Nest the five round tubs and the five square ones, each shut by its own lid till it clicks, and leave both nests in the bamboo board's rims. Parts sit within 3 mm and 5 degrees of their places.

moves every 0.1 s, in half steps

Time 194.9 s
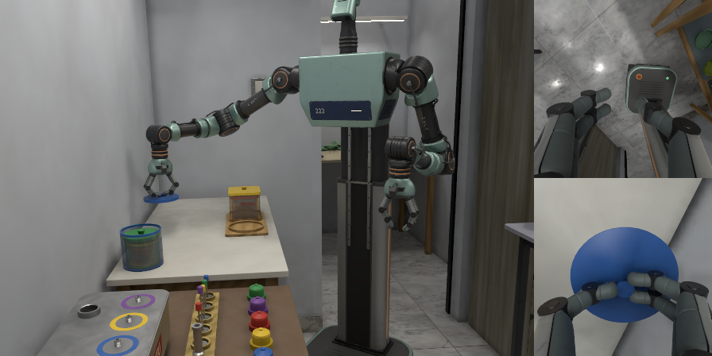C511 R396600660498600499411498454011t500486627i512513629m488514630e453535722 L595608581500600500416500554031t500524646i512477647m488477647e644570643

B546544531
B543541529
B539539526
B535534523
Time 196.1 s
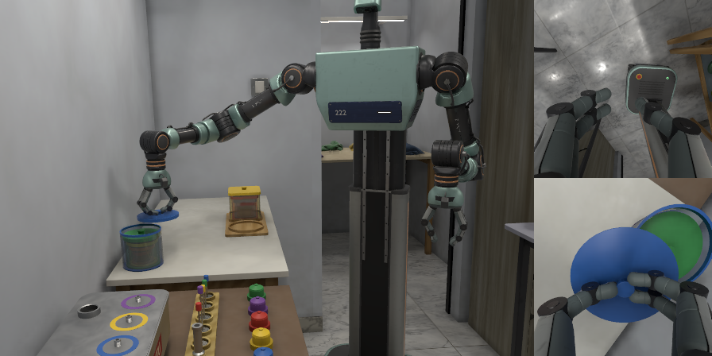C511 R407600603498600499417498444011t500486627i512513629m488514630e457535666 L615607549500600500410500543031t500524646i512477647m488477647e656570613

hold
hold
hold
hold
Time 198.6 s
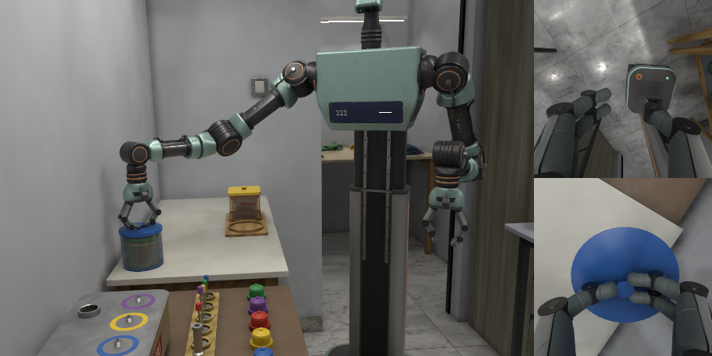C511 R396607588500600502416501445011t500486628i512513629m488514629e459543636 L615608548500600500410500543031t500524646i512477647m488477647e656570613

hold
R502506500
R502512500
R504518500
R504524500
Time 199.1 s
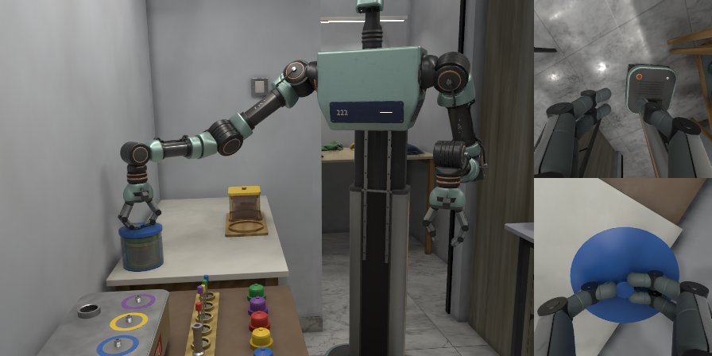C511 R396607588499600501416500445011t500485628i512513628m488514629e459543635 L615608548500600500410500543031t500524646i512477647m488477647e656570613

R502530502t500516490i500488494m500487494
R502534502
R504534500
hold
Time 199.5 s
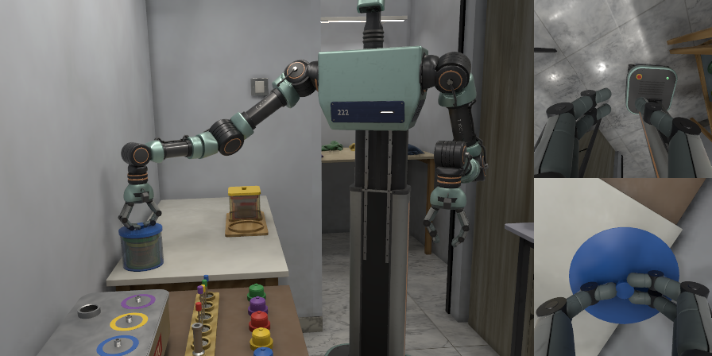C511 R396607588498600501416499445011t500485626i512513627m488514628e459543635 L616608548500600500410500543031t500524646i512477647m488477647e656570613

hold
R502516500
R504500502
R504492502
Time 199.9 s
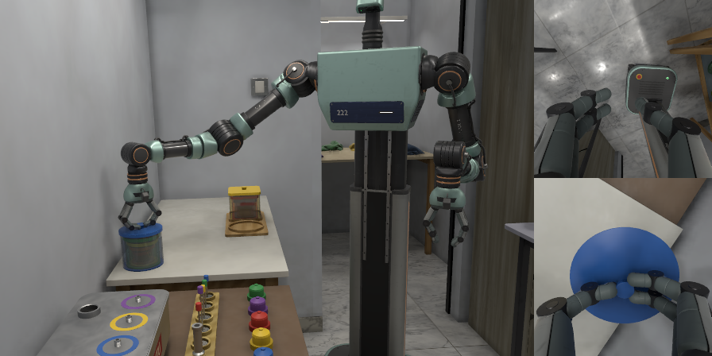C511 R396607588499600501416500445011t500486627i512513628m488514629e459544636 L615608548500600500410500543031t500524646i512477647m488477647e656570613

R504482502
R511470507500500502500
R518460514498500504500i500486492m500485492
R527460523
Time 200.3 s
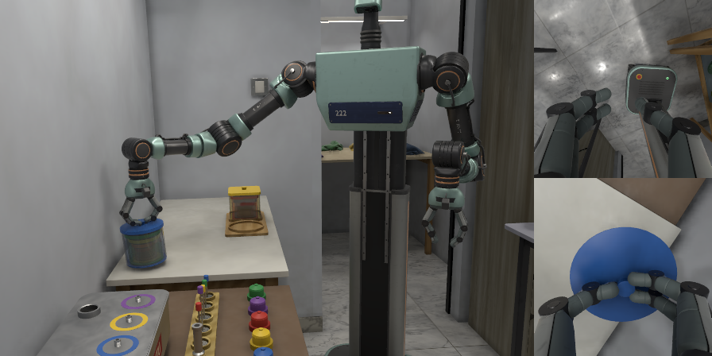C511 R398603589498600501416499445010t500487627i512513629m488514630e459544641 L615608548500600500410500543031t500524646i512477647m488477647e656570613

R533466528498500502500
R536474530498500502500
R535478528498500502500
R529484523
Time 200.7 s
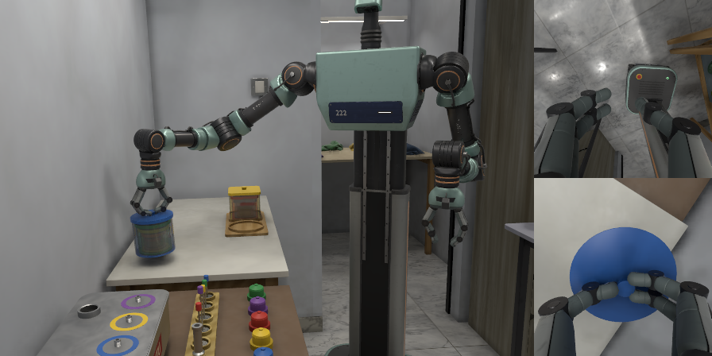C511 R405598595496600500417497445010t500487627i512513629m488514630e458541657 L615608548500600500410500543031t500524646i512477647m488477647e656570613

R522488516498500500500
R513490509
hold
hold
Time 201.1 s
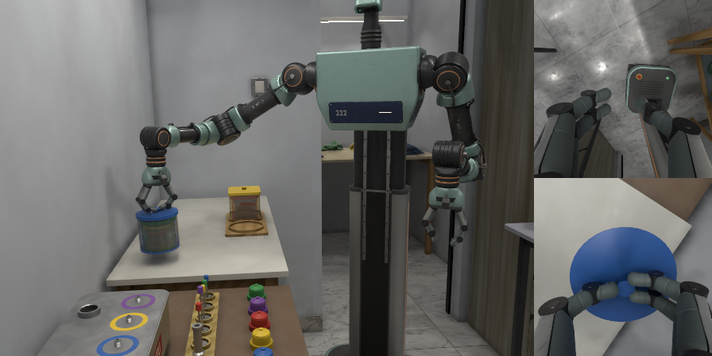C511 R407596597496600499417496445010t500487628i512513629m488514630e457538662 L615608548500600500410500543031t500524646i512477647m488477647e656570613

hold
hold
hold
hold
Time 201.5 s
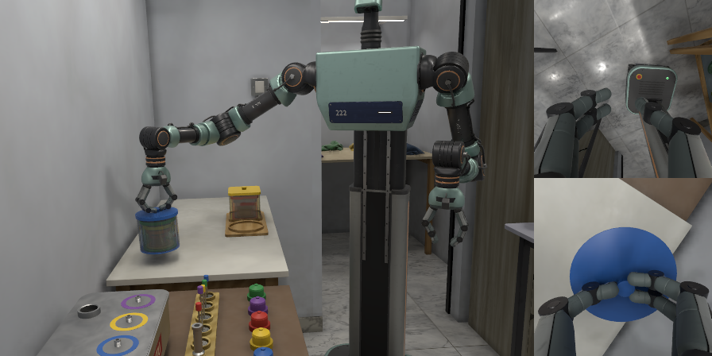C511 R407596597496600499417496445010t500487628i512513629m488514630e457538662 L615608548500600500410500543031t500524646i512477647m488477647e656570613

B501502497
B503507490
B506514481
B509520472
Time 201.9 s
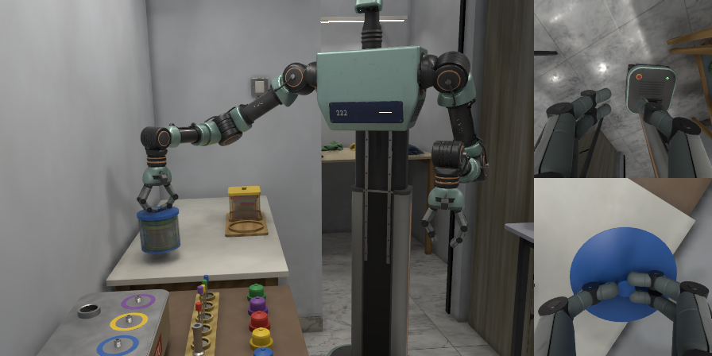C511 R408597601497600499415497448010t500487628i512513629m488514630e460538663 L614608545500600500411500546031t500524646i512477647m488477647e658570608

B511526464
B514532455
B516536449
B519540441
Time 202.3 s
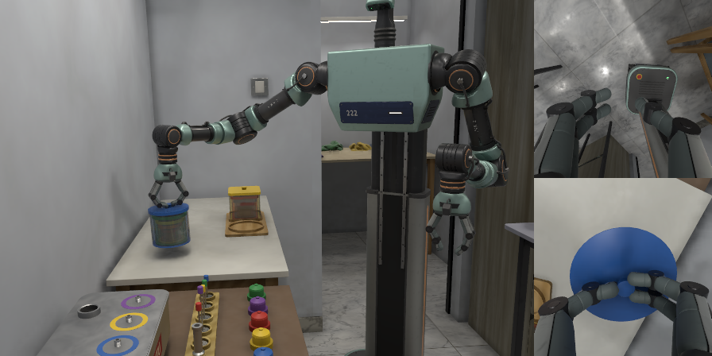C511 R414596611496600500410496457010t500487628i512513629m488514630e474538668 L612608533500600500417500555031t500524646i512477647m488477647e663570587

Rt500514492m500485491 B522545434
B524548429
B525550427
B526553423
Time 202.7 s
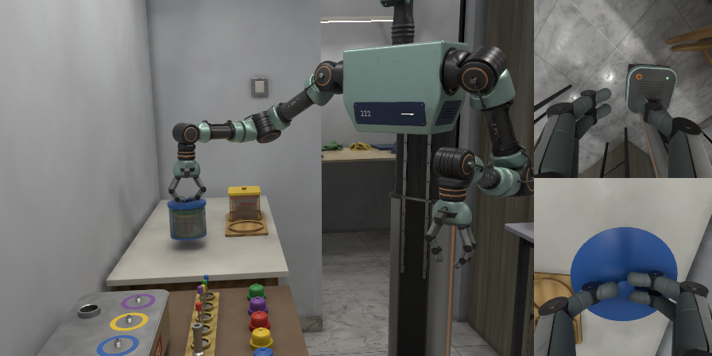C511 R428596631496600500402496480010t500486628i512513629m488514630e498538672 L602608508500600500432500573031t500524646i512477647m488477647e665570553

B526554422
B526554421
B527554421
B527553421
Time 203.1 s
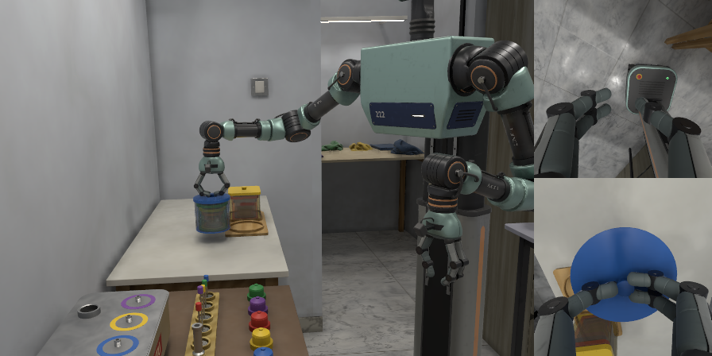C511 R447596647496600501400496504010t500486628i512513629m488514630e525538670 L587608486500600500452500587031t500524646i512477647m488477647e658570514

B526553423
B525552425
B524549429
B522544435
